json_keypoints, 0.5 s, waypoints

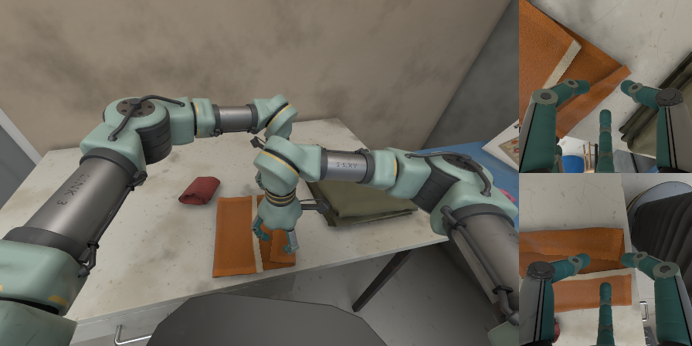R 409 -10 867, 1 -5 -100, -90 44 -3, 48, tips 0 -32 146, 28 16 147, -27 16 146. L 585 2 867, 6 -5 -100, 98 -19 7, 48, tips 0 32 147, 28 -16 147, -28 -16 146. Base. Head 6 42. Camera 111 6 1345, 74 8 -67, 10 -99 0
{"right": {"points": [407.5, -4.5, 986.9, 439.1, -25.2, 868.1, 378.3, 4.9, 866.0], "thumb": [0.0, -31.9, 146.1], "index": [27.8, 16.1, 146.7], "middle": [-27.4, 16.0, 146.2]}, "left": {"points": [578.1, 8.4, 986.7, 618.7, -4.2, 869.5, 552.2, 8.9, 864.7], "thumb": [0.0, 31.8, 146.6], "index": [27.8, -16.1, 146.5], "middle": [-27.8, -16.1, 146.4]}, "base": [0.0, 0.0, 0.000], "head": [0.104, 0.733]}

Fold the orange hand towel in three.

{"right": {"points": [403.9, 3.1, 988.5, 435.9, -18.2, 869.9, 374.9, 11.8, 867.5], "thumb": [0.0, -32.0, 146.1], "index": [27.9, 15.9, 146.1], "middle": [-27.7, 16.2, 146.3]}, "left": {"points": [575.2, 16.2, 988.9, 616.2, 3.0, 871.8, 549.7, 16.0, 866.8], "thumb": [0.0, 32.3, 146.7], "index": [28.0, -16.0, 146.3], "middle": [-27.6, -16.1, 146.5]}, "base": [6.9, -17.6, 0.001]}
